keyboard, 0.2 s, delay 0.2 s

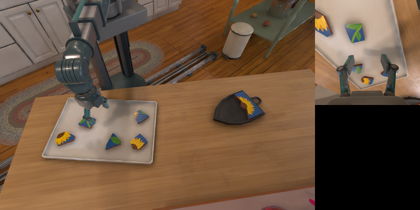R -237 549 339, 1 100 0, 48 -1 88, 71. Camera 627, -1 82 57, 100 1 0

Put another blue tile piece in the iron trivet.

> a7 f7
